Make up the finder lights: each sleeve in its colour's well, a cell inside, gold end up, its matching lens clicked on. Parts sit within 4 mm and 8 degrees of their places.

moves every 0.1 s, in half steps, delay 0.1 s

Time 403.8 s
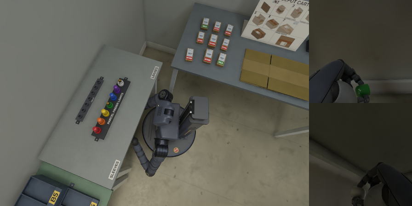C570 R422768359424506565518406530011t515529624i516564625m507545562r490543556l478542551e463856366 L424877324480573566595532493012t515473624i515437626m507455563r489457556l478458551e493882225

B438503446
L500500500 B436503446
R500500500 B436503445
B438503447
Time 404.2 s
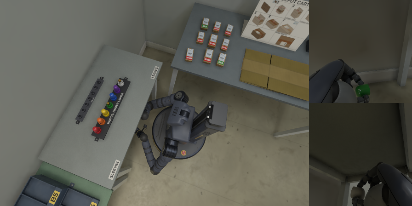C570 R457768372436506576523406526011t515529624i516564625m507545562r490543556l478542551e499856372 L453877338491573568592532478012t515473624i515437626m507455563r489457556l478458551e505882229

B443503451
B450502457
B459502466
Rt502511498i501490498 B469501475
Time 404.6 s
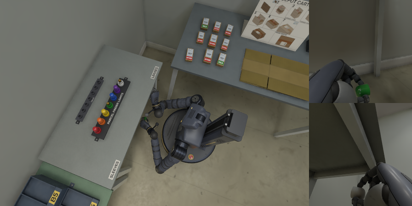C570 R489768378447506585526406523011t515529624i516564625m507545562r490543556l478542551e529856372 L480877345501573569588532465012t515473624i515437626m507455563r489457556l478458551e515882229

B481501485
R498500498 L500500498 B491500496
B490500505
B477500515
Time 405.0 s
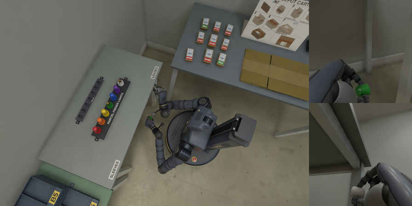C570 R498768378450506587527406522010t516529625i516564625m507545562r490543556l478542551e536856370 L488877345503573569587532462012t515473624i515437626m507455563r489457556l478458551e519882228

B461500525
R501498496 L500498498 B450499533
L500500498t502488497 B446498536
B448499534
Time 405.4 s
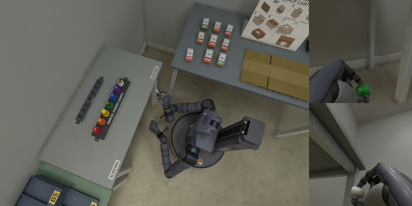C570 R508768362444506583525406524010t516529625i516564625m507545562r490543556l478542551e547856356 L501877329498573569589532468012t515473624i515437626m507455563r489457556l478458551e543882213

B456499528
B468499521
B484500512
R499502504 L500500502
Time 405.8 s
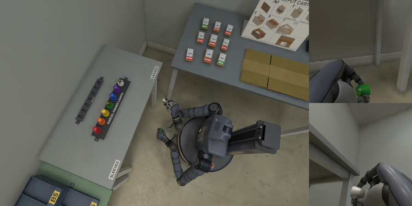C570 R519768348438506578523406526010t516529625i516564625m507545562r490543556l478542551e557856347 L515877314493573568592532476012t515473624i515437626m507455563r489457556l478458551e562882203

R499502504
hold
L500500500
hold
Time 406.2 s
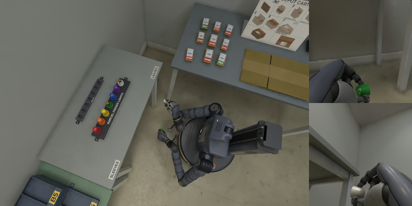C570 R519768348438506578523406526010t516529625i516564625m507545562r490543556l478542551e557856347 L515877314493573568592532476012t515473624i515437626m507455563r489457556l478458551e562882204

hold
hold
R500498500 L500498500
R500492500e500492500 L500492500e500492500
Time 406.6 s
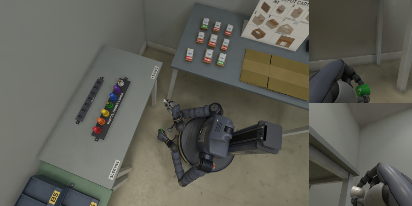C570 R519768348438506578523406526010t516529625i516564625m507545562r490543556l478542551e557856347 L515877315493573568592532475012t515473624i515437626m507455563r489457556l478458551e561882204

R500486500e500486500 L500486500e500484500
R500480500e500480500 L500478500e502478500
R500474500e500474500 L500474500e502474500
R502466500e500466500 L500466500e500466500
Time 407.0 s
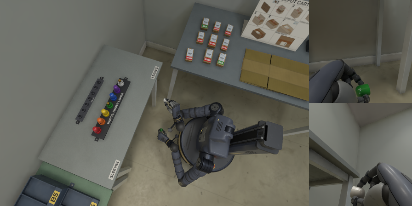C570 R519764348438506578523406526010t516529625i516564625m507545562r490543556l478542551e557852347 L515873315493573568592532475012t515473624i515437626m507455563r489457556l478458551e561878204

R502462500e500462500 L500462500e500460500
R500456500e500456500 L500456500e498458500
R500450500e498452498 L500450500e496458503
R500448500e495450497 L500448500e494458503
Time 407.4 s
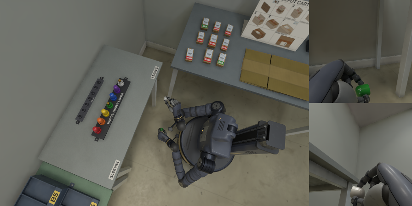C570 R519754348438506578523406526010t516529625i516564625m507545562r490543556l478542551e556842347 L515863314493573568592532476012t515473624i515437626m507455563r489457556l478458551e561869204

R500454500e498456498 L502454500e498458500
R500458500e500458500 L500458500e500458500
R500458500e500460500 L500460500e502458500
R500458500e500460500 L500460500e500458500
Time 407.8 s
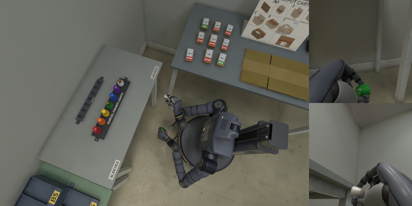C570 R519744348438506578523406526010t516529625i516564625m507545562r490543556l478542551e556832347 L515853315493573568592532475012t515473624i515437626m507455563r489457556l478458551e561860204

R500460500e500460500 L500460500e500460500
R500462500e500462502 L500460500e500460500
R500462500e502462502 L500462500e502460500
R500460502e500460500 L500460500e500458500
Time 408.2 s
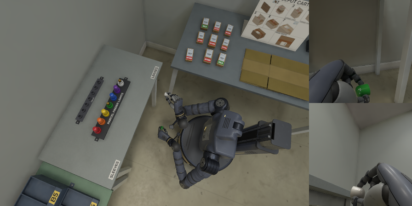C570 R519734348438506578523406526010t516529625i516564625m507545562r490543556l478542551e556824347 L515844314493573568592532475012t515473624i515437626m507455563r489457556l478458551e561851204

R500460500e500460500 L500460500e500460500
R500460500t500510497e500460500 L500460500e500460500
R502458500e500458500 L500458500e500460500
R502458500e500458500 L500458500e500460500
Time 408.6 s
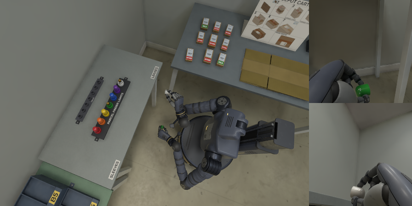C570 R519727348438506578523406526010t516529624i516564625m507545562r490543556l478542551e556815347 L515836314493573568592532475012t515473624i515437626m507455563r489457556l478458551e561842204

R500460500e500460500 L500458500e500460500
R500460500e500460500 L500460500e500460500
R500460500e500460500 L500460500e500460500
R500460500e500460500 L500462500e500460500
